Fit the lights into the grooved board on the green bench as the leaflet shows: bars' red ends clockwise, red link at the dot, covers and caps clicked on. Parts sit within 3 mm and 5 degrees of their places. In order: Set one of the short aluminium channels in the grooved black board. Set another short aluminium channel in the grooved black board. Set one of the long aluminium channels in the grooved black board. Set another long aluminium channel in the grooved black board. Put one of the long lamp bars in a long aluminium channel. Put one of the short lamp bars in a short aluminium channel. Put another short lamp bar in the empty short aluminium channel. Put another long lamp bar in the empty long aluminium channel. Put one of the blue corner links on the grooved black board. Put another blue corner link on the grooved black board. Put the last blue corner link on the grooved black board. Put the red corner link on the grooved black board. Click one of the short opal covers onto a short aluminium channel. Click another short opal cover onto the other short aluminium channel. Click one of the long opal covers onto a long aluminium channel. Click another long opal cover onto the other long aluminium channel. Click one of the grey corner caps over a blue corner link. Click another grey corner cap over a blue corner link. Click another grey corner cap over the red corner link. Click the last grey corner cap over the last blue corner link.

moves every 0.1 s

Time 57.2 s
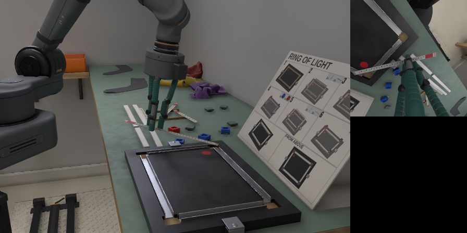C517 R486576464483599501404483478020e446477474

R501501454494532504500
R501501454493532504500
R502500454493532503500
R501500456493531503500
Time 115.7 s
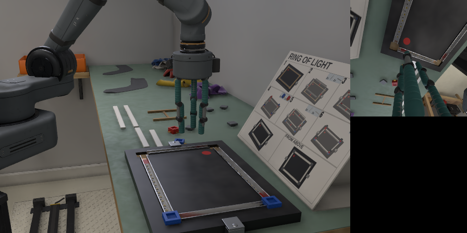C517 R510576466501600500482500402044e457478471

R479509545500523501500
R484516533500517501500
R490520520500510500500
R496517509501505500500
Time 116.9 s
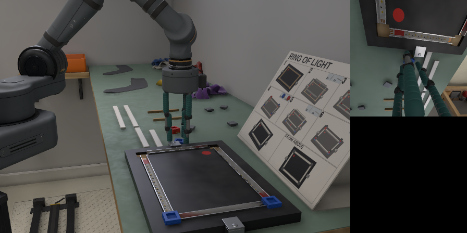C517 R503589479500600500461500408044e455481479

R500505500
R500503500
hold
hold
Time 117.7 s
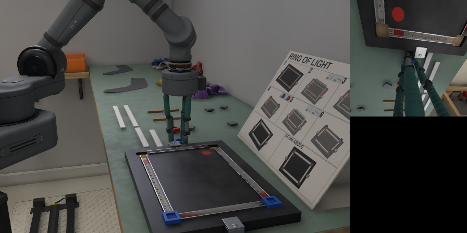C517 R503590479500600500461500408033e455482480

hold
hold
hold
hold
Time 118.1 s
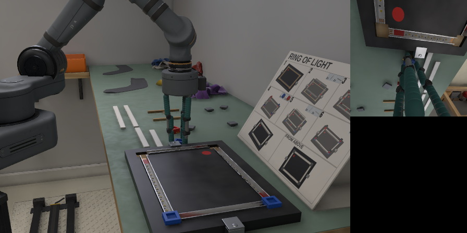C517 R503590479500600500461500408032e455482480

R500489500
R499477499
R494469493500497501500
R486469485501493502500
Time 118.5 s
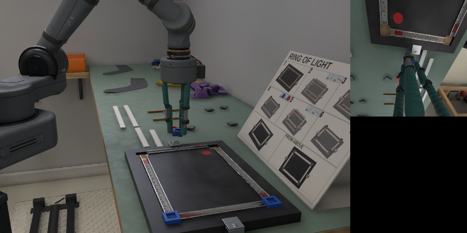C517 R502582477500600500462500407032e451478479

R474479471502487503500
R462490459502482504500
R457500454503479505500
R459507455503479505500
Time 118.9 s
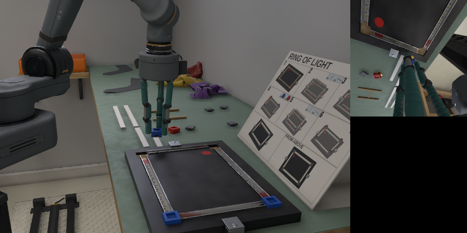C517 R486577459495600504491504401032e442472471

R469513466502485504500
R481516479501491503500
R490514490500495502500
R497509497
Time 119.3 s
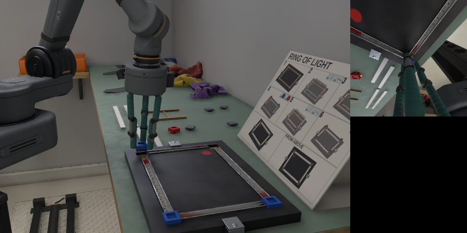C517 R479583451491599505503506400032e443472465

hold
R500501500
hold
hold
R500501500500499501500
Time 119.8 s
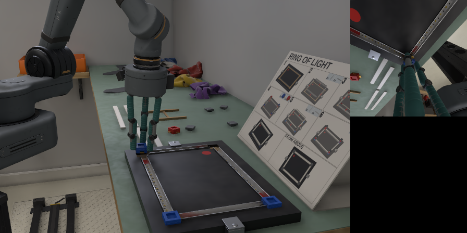C517 R479583450491599505503505400032e444472465

R501503499501498501500
R502505499501498501500
R502504499
R501502499
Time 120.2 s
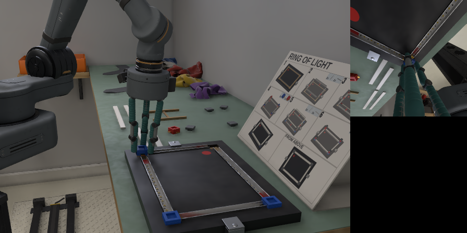C517 R479585450489599506505506400032e446473464

R501502499
R501502499
R501502500498500498500
R500503501497500495500
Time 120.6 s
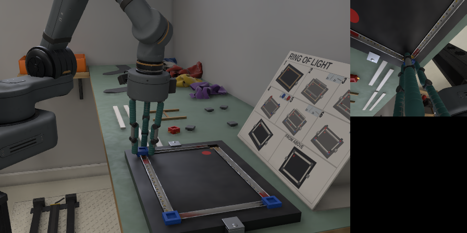C517 R480586450490599506505506400032e446473464

R498504501497500493500
R498504501497500494500
hold
hold
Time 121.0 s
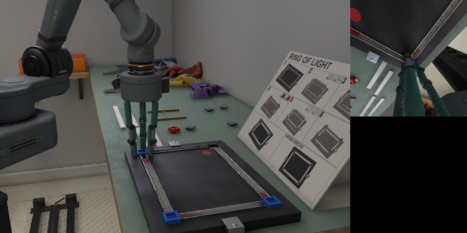C517 R479587450499600501506501400032e441472467

hold
R500500500500500500511
hold
hold
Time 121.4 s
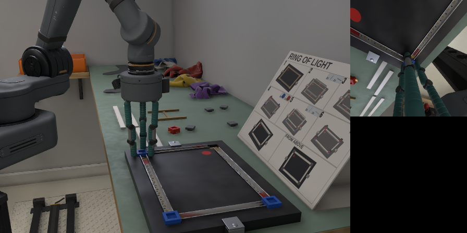C517 R479587450499600501506501400038e441472467

hold
hold
hold
R500490500
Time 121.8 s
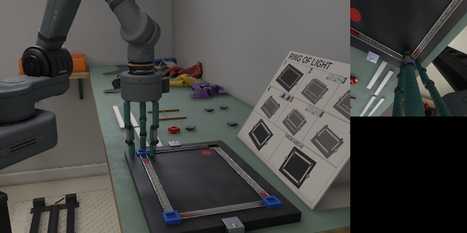C517 R479587450499600501506501400043e441472467

R500479501
R503476507500499500500
R506479517500497500500
R513486532500494500500
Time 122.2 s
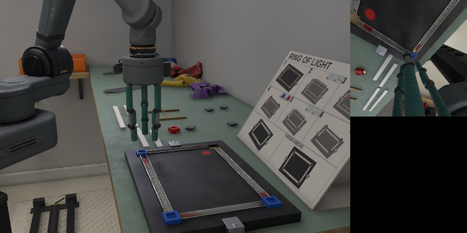C517 R481577455499600501509501400043e436469470

R518493545500491500500
R521498555500490500500
R523500558500489500500
R524501560501488499500
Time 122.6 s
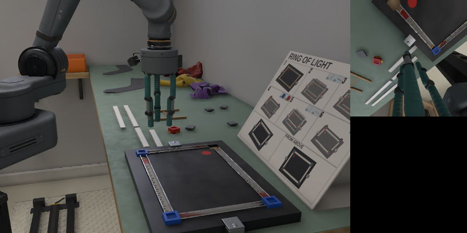C517 R488576476499600499522500402043e439471479

R523501559501489499500
R521504556501490499500
R520509551501490499500
R515516537501493499500
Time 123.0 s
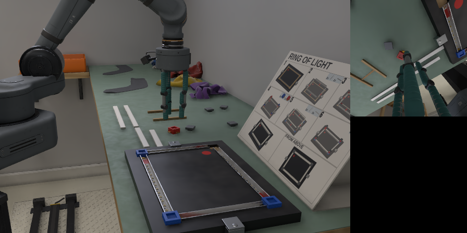C517 R498579503499600499539499408043e447476489

R510520523501496499500
R505516510502498498500
R501509503e499506502
hold
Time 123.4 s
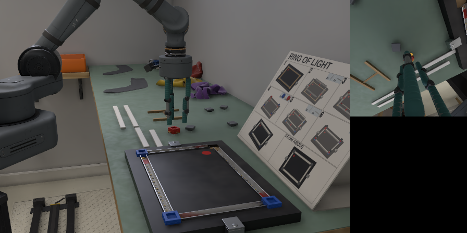C517 R499584507500600500541500409043e450481493

R500501500
R501501500500500500500
hold
hold
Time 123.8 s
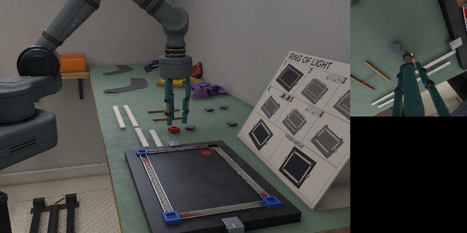C517 R499585507500600500541500409043e450481493

R500506499
R499511499
R499512499
R500509500
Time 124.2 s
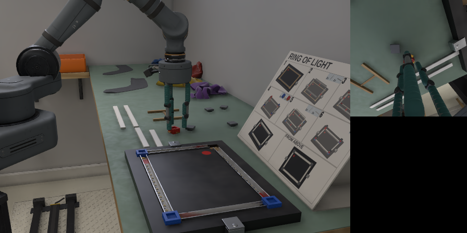C517 R499589506500600500541500409043e451482493

R500506500
hold
hold
R500500500
R500500500500499500480
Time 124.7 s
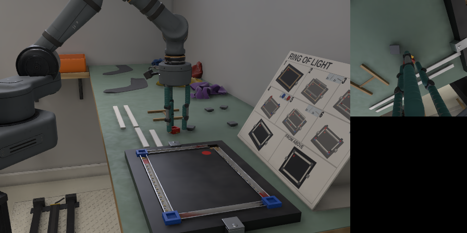C517 R499590506500600500541500409044e452483494

hold
hold
hold
hold
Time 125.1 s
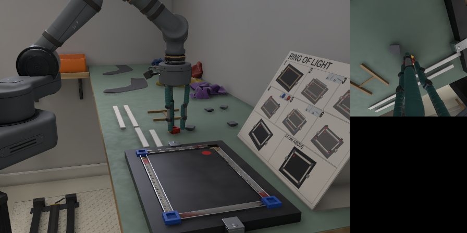C517 R499590506500600500542500409033e452483494

hold
hold
hold
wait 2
R500490500
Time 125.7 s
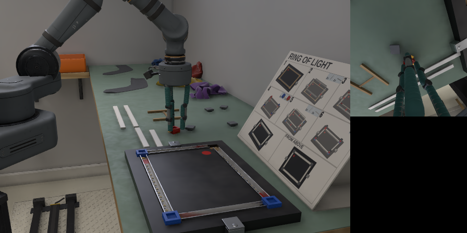C517 R499590506500600500542500409032e452483494

R500478499500501500500
R503471494500502500500
R508471487501503500500
R516479476502506500500
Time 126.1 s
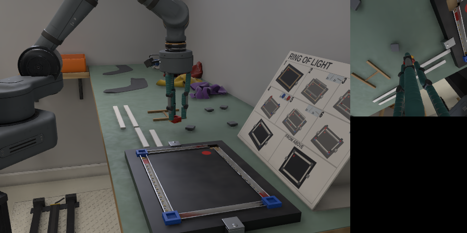C517 R500580505501600500540500408032e449478491

R523490465502509499500
R527498458502511499500
R528500456503512499500
R529500455503512499500
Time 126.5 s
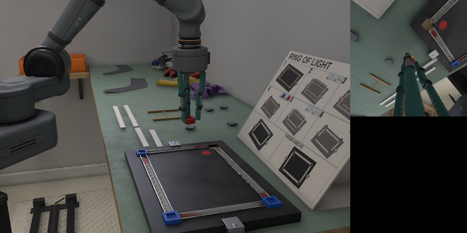C517 R512576487502600504524504403032e456479481

R529500454503512499500
R526503457503511499500
R524507462503510498500
R518511473502507498500
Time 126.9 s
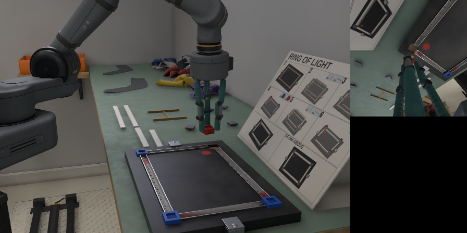C517 R524577469504600509508509401032e467482469

R511514483501505499500
R505512492
R501508498
hold
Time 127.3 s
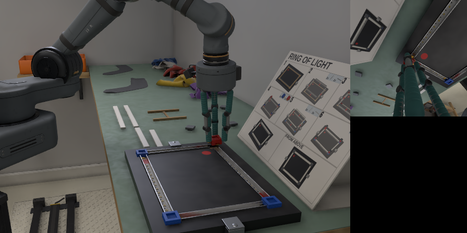C517 R528582464505599510503510401032e470485466

hold
hold
hold
R500501500500499500500
R499503499500497501500
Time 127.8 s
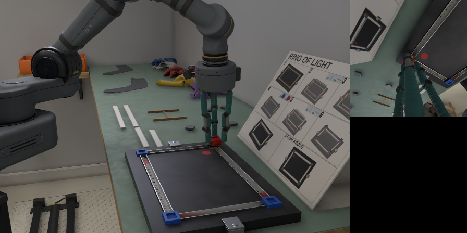C517 R527583465505599510503509401032e470485466

R499505498500496501500
R499504498
R499503498
R499502498
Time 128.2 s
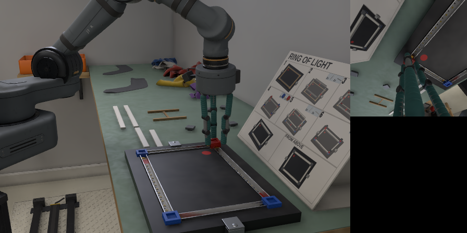C517 R527584464504599510507509401032e471486466

R500502499499500500500
R500502500497500501500
R500503501495500503500
R501503502494499504500
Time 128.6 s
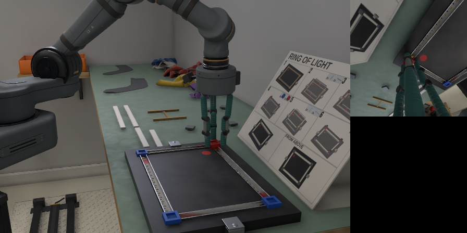C517 R527585464502600506507505400032e472487467

R501504502495500503500
R501502501497500501500
hold
hold
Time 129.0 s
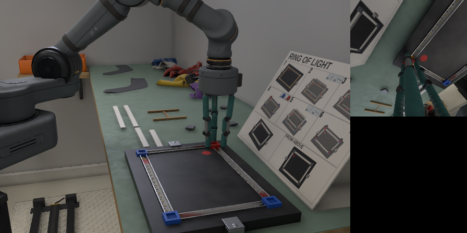C517 R527586464499600500508500400032e474488469

hold
R500500500500500500510
R500500500500500500507
hold
hold
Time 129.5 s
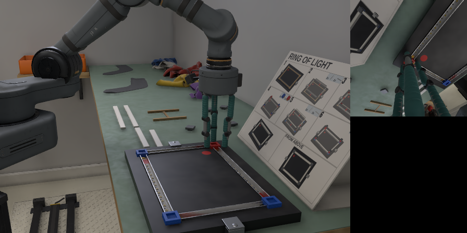C517 R527586464499600500508501400039e474488469

hold
hold
R500489500
R499479501500500500496
R493477503500497500500
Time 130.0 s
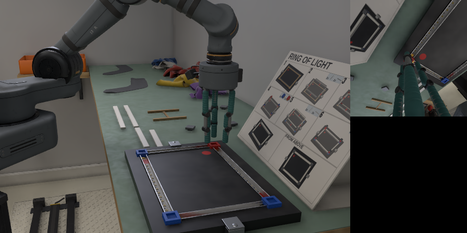C517 R527582464499600501508501400039e473486469

R483481508500492500500
R469488517500485500500
R456494524500479500500
R447498527499475500500
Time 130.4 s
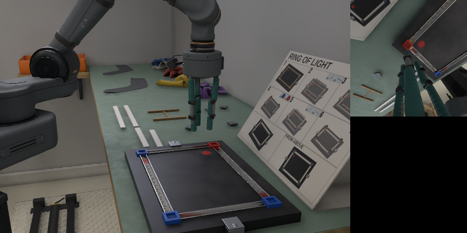C517 R514576471500600501529501404035e460478474

R444501529499473500500
R445505528499473501500
R451510525500476501500
R464519518500483501500
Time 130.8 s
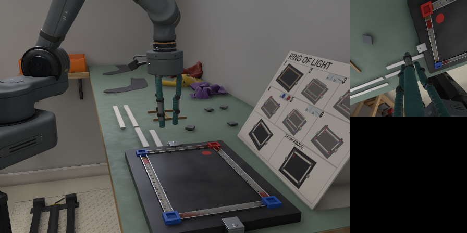C517 R491578482501600500563500423035e441471480

R478524511500490501500
R490520505500495502500
R498511502
hold
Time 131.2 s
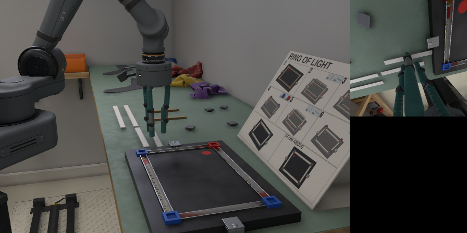C517 R485586485500600500571500429035e441473482

hold
hold
R499506500e499505502
R499511500e502506502
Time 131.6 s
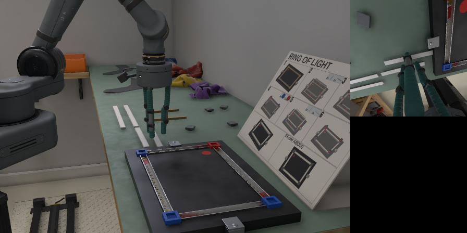C517 R484587485500600500571501429035e441474483

R499512500499500499500
R500509499
R500506500
hold
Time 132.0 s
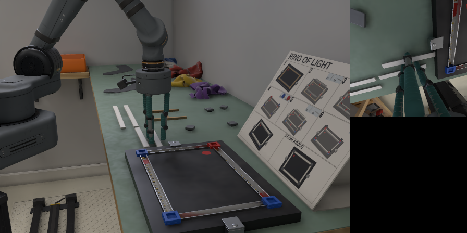C517 R484591485500600500571499429035e443475483

R500501500
R500500500500500500483
R500500500
hold
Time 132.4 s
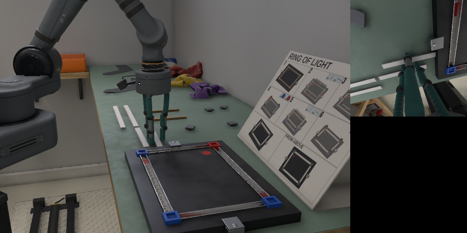C517 R484592485500600500571499429032e443475483

hold
hold
hold
hold
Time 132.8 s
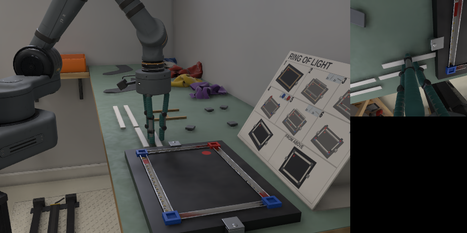C517 R484592485500600500571499429026e443475483

hold
R500489500
R500478499
R503468492500503500500
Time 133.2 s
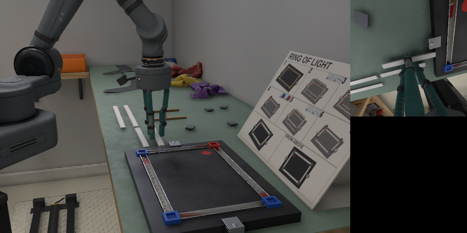C517 R484587485501600500571499429026e440473483

R506465482500508501500
R512475467501515501500
R518488453500521501500
R522497442500525500500
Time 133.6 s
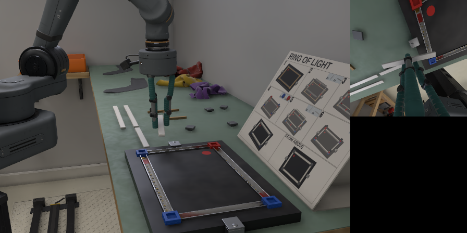C517 R490576472500600500554500416026e440471477

R523500438500527500500
R522500438500528500500
R522500438499527499500
R523500438499527499500
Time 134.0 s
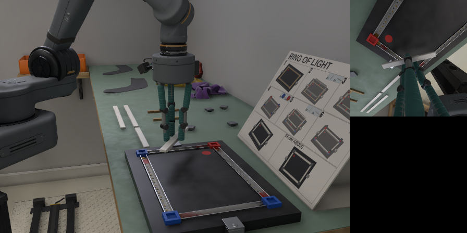C517 R500576445500600500515500401026e452474463

R523500439500527499500
R523500438500528499500
R523500438499527499500
R523500439499527500500
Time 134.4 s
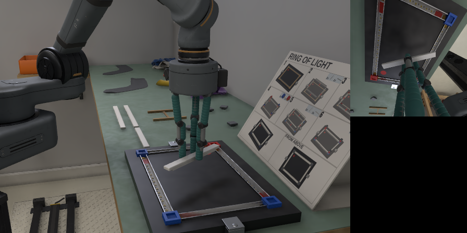C517 R510576421500600501478501402026e465480446

R523501440500527499500
R522504442500526499500
R519507448499522499500
R514511462499516499500
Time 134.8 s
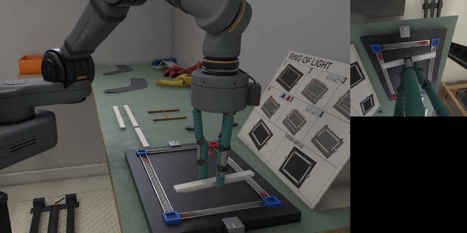C517 R521577393499600501439500421026e476489427

R509515477499510498500
R505513491499505498500
R501508498
hold
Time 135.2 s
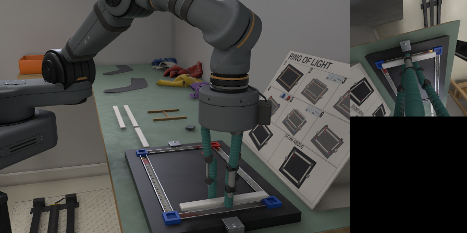C517 R524582387500600500431500428026e479493422

R500501502
hold
hold
hold
R500501500
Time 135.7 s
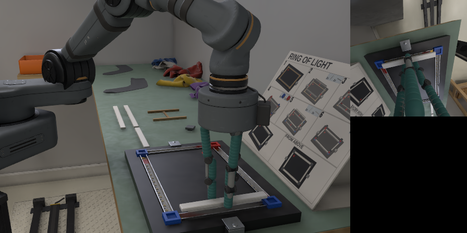C517 R524583387500600500431500427026e479493423

R500504500500499501500
R500506500
R500506499499500501500
R500505500
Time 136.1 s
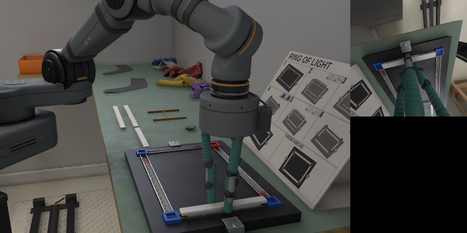C517 R524585387499600499432499427026e480495423

R500505500
R500506500
R499507500
R500509500
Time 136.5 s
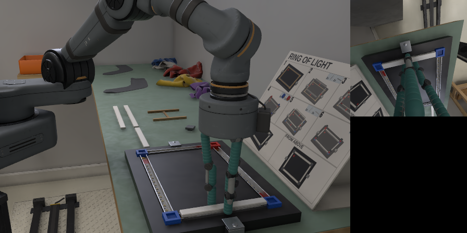C517 R524586387500600499432499427026e480495423

R500511500
hold
hold
R500510500
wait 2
R500505500
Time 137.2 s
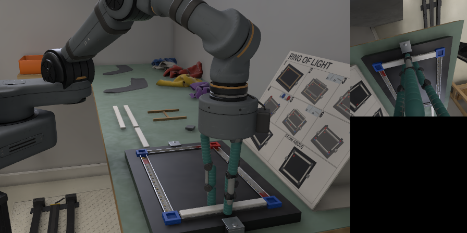C517 R524586387500600499432499427026e480495423

R500501500501500501510
R500500500501500501508
hold
hold
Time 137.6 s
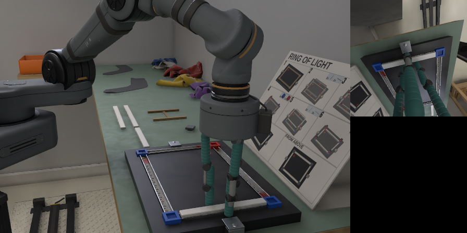C517 R524586387499600500432499427034e480495422

hold
hold
R500489500
R499479501
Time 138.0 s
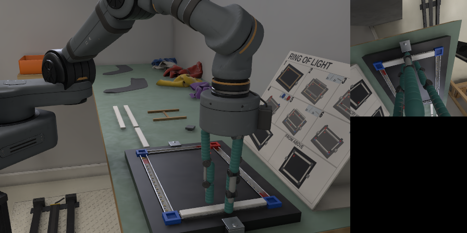C517 R524583387499600499432499427034e480494423

R497477507500497499500
R493482516500493500500
R486488531500487500500
R480494544500481500500
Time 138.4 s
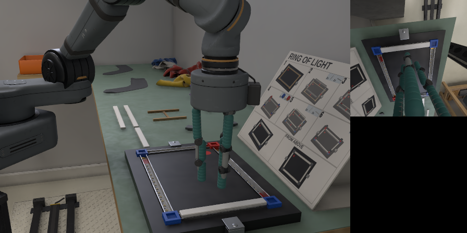C517 R520576394500600499440499420034e475487429

R476498553500477501500
R475499556500476501500
R474500557501476501500
R474500557501476501500e473486539
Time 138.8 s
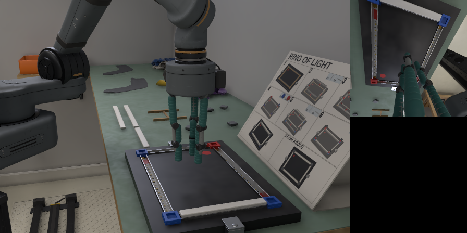C517 R509576418500600499472500404034e462478447

R474500557500476501500e474489538
R474500557500475501500e472489537
R473500557501475501500
R474500556501476501500
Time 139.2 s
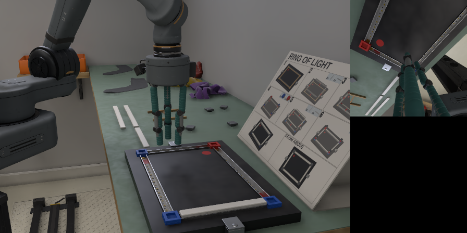C517 R495576445501600500514500401034e448473463

R474500558501476501500
R474500558500475501500
R474500558500475501500
R474501556501476501500
